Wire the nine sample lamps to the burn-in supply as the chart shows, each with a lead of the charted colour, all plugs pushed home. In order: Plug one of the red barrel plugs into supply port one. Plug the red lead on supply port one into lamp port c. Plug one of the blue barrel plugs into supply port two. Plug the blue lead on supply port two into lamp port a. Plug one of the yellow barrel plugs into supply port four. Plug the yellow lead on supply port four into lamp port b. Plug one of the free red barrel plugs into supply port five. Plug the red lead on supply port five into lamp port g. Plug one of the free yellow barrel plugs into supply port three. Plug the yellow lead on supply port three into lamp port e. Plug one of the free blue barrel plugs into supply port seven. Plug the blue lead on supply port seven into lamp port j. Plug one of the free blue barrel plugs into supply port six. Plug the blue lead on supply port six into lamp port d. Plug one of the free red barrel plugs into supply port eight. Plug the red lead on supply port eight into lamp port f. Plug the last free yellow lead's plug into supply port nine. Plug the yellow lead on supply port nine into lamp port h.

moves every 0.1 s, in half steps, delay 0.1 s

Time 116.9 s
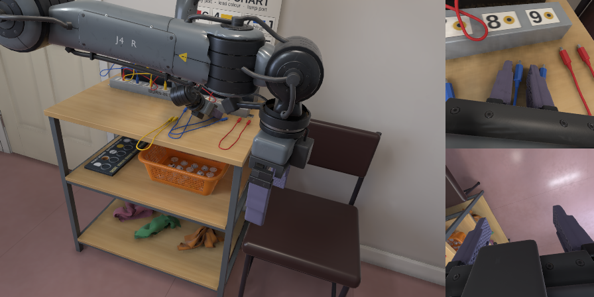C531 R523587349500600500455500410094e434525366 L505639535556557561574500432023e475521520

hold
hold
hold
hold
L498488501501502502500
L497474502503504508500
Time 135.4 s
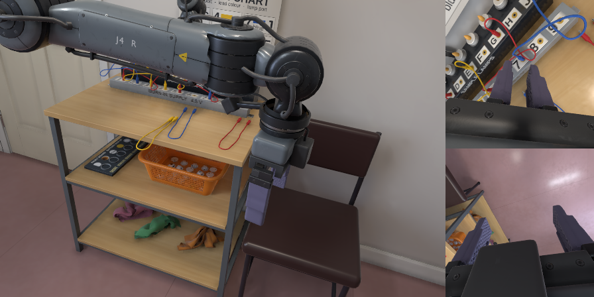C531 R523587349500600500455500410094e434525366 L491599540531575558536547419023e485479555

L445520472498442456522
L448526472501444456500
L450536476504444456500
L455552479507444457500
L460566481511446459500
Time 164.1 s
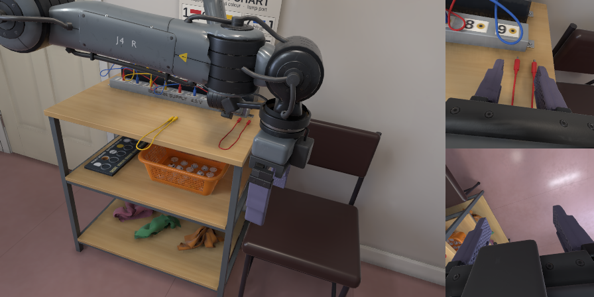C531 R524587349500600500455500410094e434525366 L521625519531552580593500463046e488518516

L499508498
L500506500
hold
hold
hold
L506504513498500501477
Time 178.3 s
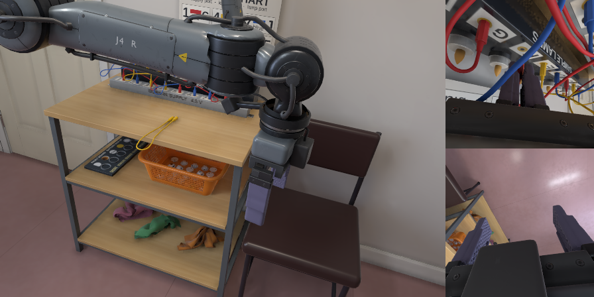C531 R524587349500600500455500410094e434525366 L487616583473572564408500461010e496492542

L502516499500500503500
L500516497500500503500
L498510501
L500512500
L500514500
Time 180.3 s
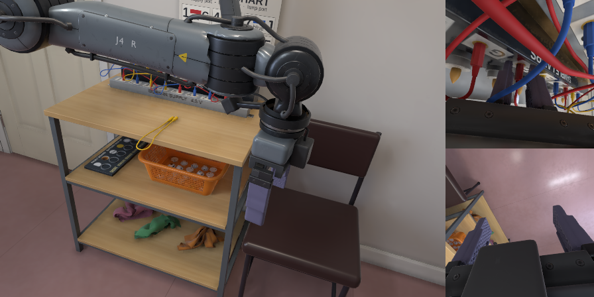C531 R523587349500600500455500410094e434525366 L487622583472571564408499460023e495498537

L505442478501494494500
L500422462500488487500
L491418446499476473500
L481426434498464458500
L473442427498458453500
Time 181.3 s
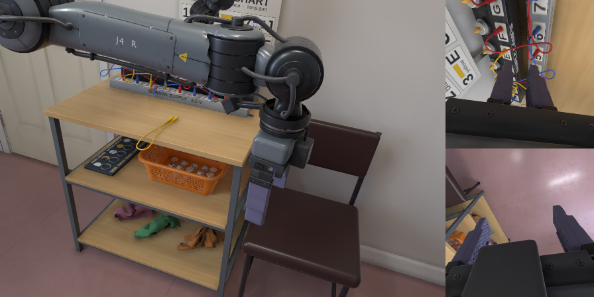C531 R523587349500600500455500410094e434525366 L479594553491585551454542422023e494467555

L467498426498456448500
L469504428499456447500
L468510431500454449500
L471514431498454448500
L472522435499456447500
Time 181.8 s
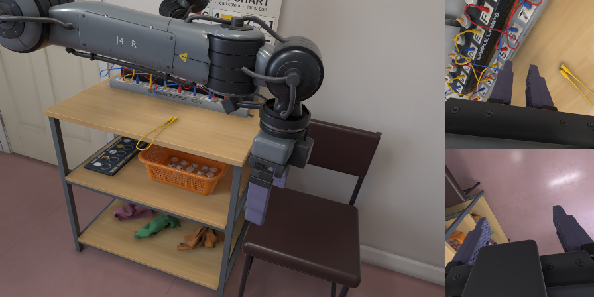C531 R524587349500600500455500410094e434525366 L469594533512586550514548414023e491478553

L473528440500456449523
L476538440499456450500
L481548444499456447500
L483566452499456447500
L483582460498460453500
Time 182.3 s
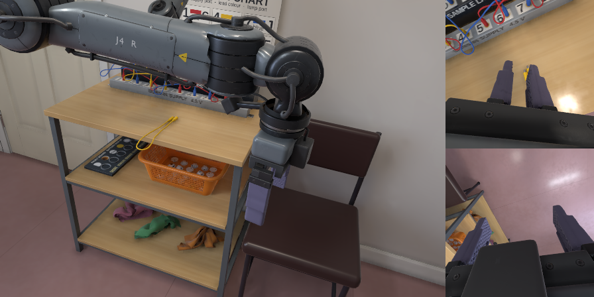C531 R524587349500600500455500410094e434525366 L462603517531575558569525432023e484502540

L492586473500470464500
L496582485500480477500
L499562496499490488500
L499536498
L501516502
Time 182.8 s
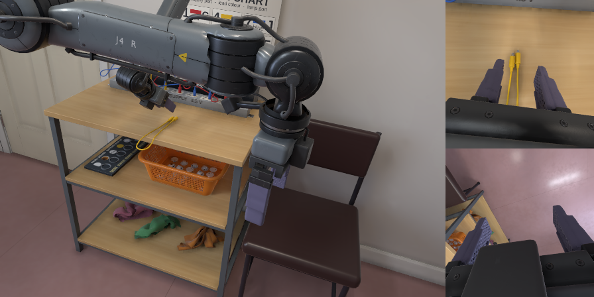C531 R523587349500600500455500410094e434525366 L460625510536566566588500452046e474520522

hold
hold
hold
L495508509503498500478
L491518517506494498500
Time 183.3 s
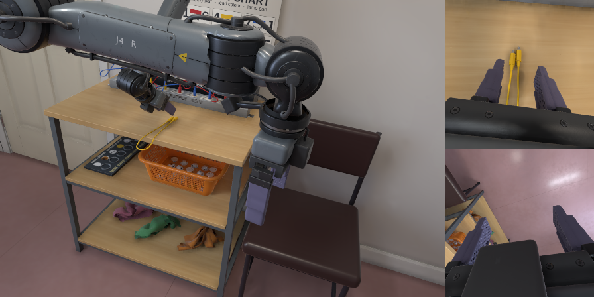C531 R524587349500600500455500410094e434525366 L460627511536566566588500452046e474521521

L489532521509492495500
L492540522509490495500
L494540518506494498500
L497532512
L499522506
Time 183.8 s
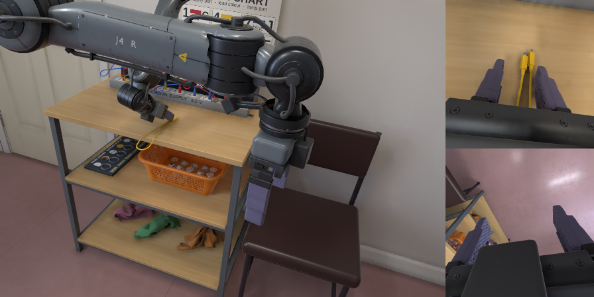C531 R523587349500600500455500410094e434525366 L458636516534560573590500457039e466525515

L502514503
L517506502
L531502501
L531502501
L518502501
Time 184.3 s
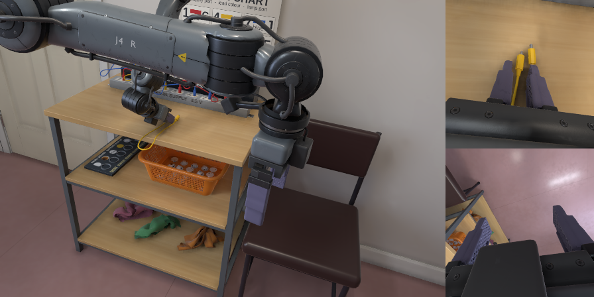C531 R523587349500600500455500410094e434525366 L461639517534560573590500457023e466526513

L502502506
L496502514
L496504521
L500504523
L502504516500500500476
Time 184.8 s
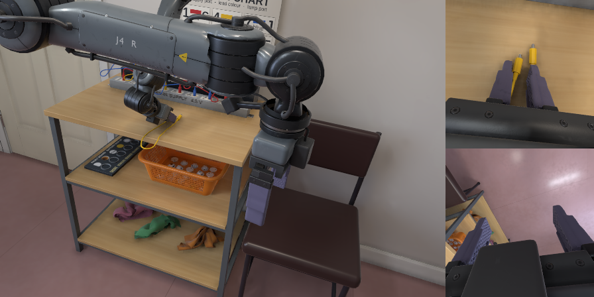C531 R524587349500600500455500410094e434525366 L461639519534560572590500457024e467526514

hold
hold
hold
hold
hold
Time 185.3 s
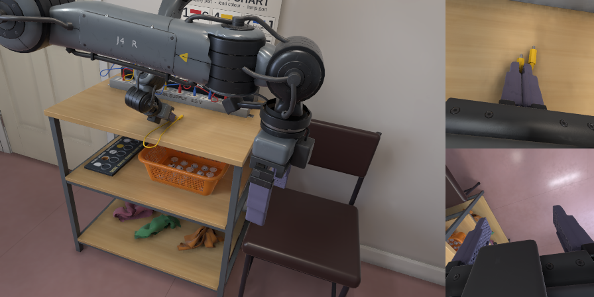C531 R524587349500600500455500410094e434525366 L462639520535560572590499457005e467526514

hold
hold
hold
hold
L495504504500498503521
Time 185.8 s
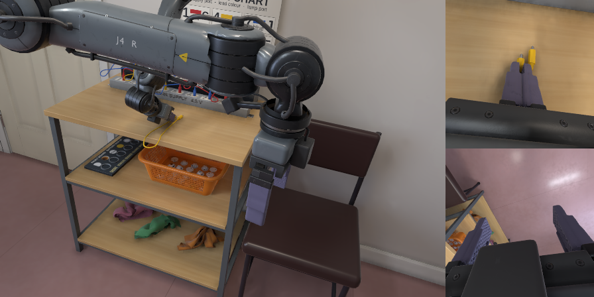C531 R524587349500600500455500410094e434525366 L462639520535560572590499457005e467526514

hold
hold
hold
hold
hold
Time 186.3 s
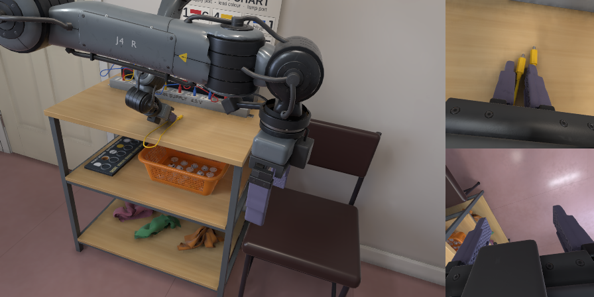C531 R524587349500600500455500410094e434525366 L462639520534560573591500458018e467526514

hold
hold
hold
hold
L497488502500500500521
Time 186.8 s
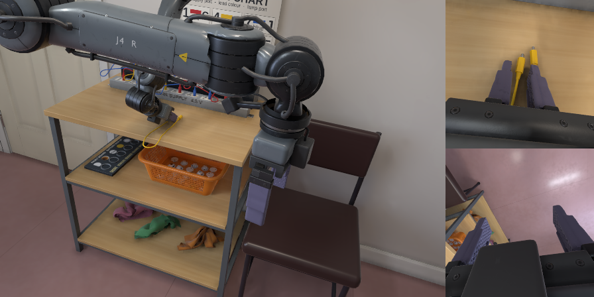C531 R524587349500600500455500410094e434525366 L462639520534560573591500458025e467526514

L496474498498502501500
L492454486494504502500
L485440474490508503500
L479446460492510503500
L477464452497508502500
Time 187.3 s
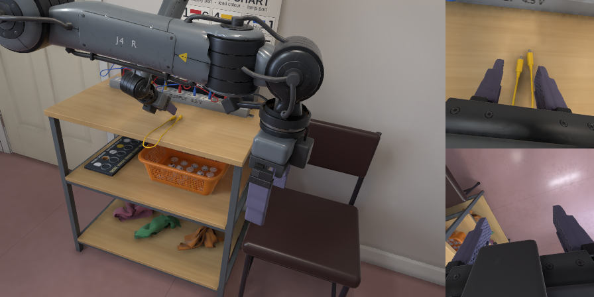C531 R524587349500600500455500410094e434525366 L459628517536564568589500454046e472521522

L483490460
L491508479500502500500
L498510494
hold
hold
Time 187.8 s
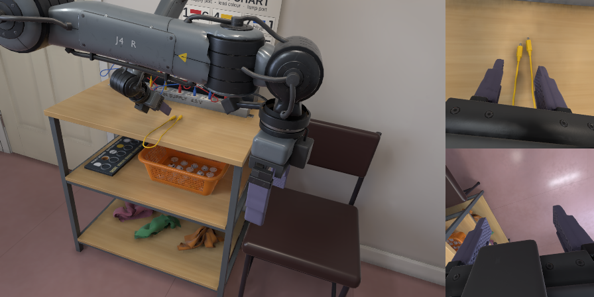C531 R523587349500600500455500410094e434525366 L456627510537565566587500451046e472522520

hold
L507504515503500500472
L515512532506500498500
L524526547509500495500
L527536550509498495500
L522540541506498495500
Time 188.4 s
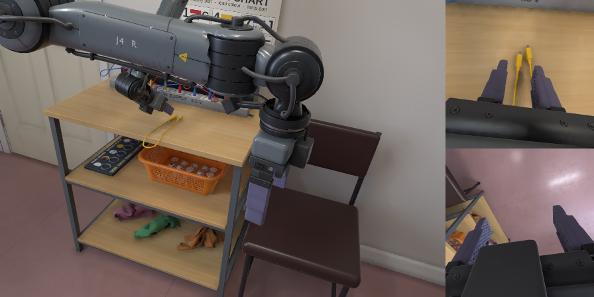C531 R524587349500600500455500410094e434525366 L459630516538562569587500451029e471522519

L515538529503500498500
L507530515
L503520508
L501510502
hold
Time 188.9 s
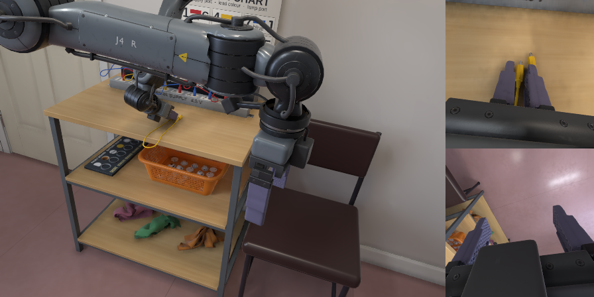C531 R523587349500600500455500410094e434525366 L463639523539558571588500452018e468525514

hold
L500500500500500500482
hold
hold
hold
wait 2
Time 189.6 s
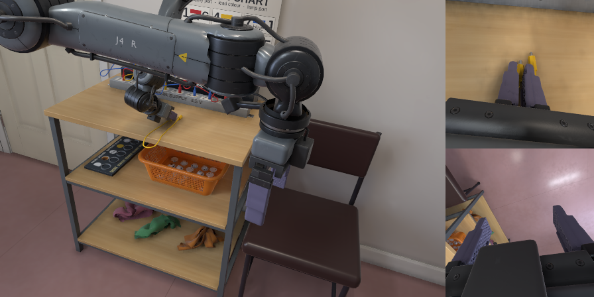C531 R523587349500600500455500410094e434525366 L463639523539559571588500452010e468526514

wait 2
L500488500
L502470499497498500500
L508446504491490495500
L515426506483482491500
L527416512472474484500
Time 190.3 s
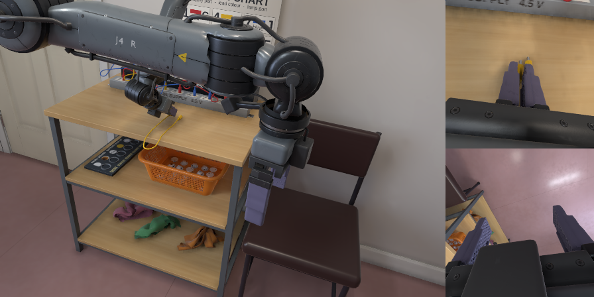C531 R523587349500600500455500410094e434525366 L464632523537561570589497455010e472521521

L541416516463464478500
L549426520457458478500
L553436522456456476500
L557446524455456475500
L563454525453458476500
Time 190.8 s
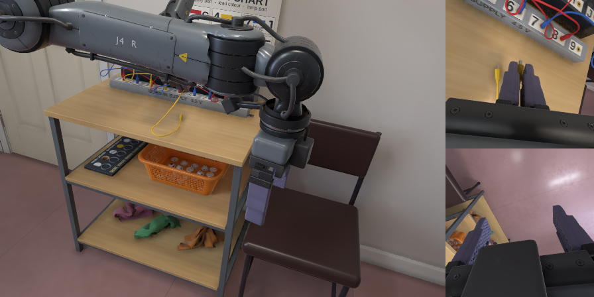C531 R524587349500600500455500410094e434525366 L475611527528578556595470493010e485497545

L568458525453458476500
L569464527455456475500
L568472528453458476500
L566476529453458476500
L568482531455458475500
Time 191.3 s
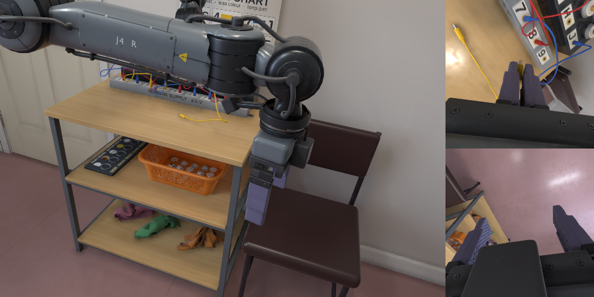C531 R524587349500600500455500410094e434525366 L493600534530591529578459547010e490470556

L568488531455458475500
L568496531453458476500
L568506531453458476500
L566522529455458475500
L562540527456458476500
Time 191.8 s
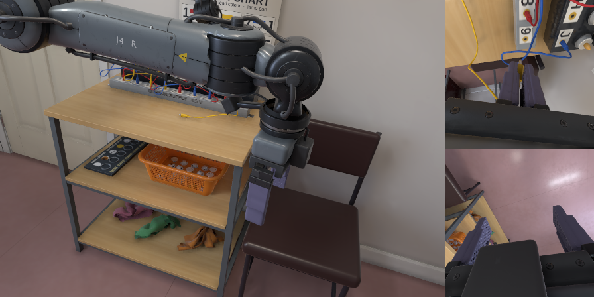C531 R524587349500600500455500410094e434525366 L512598542544590503541477588010e490462558

L550566522465466482500
L538586516476478486500
L523586507488488491500
L508572504e484576467
L503550500
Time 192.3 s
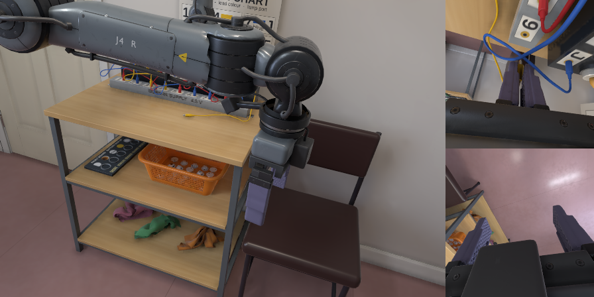C531 R523587349500600500455500410094e434525366 L525616547558581491515500599010e483485553

L502530499
L498516501
hold
hold
hold
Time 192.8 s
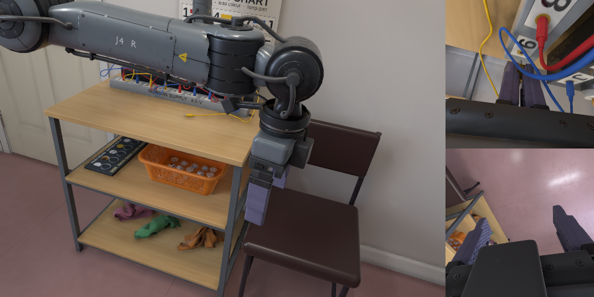C531 R523587349500600500455500410094e434525366 L525624547558581492514500599010e482493549

hold
hold
hold
hold
hold
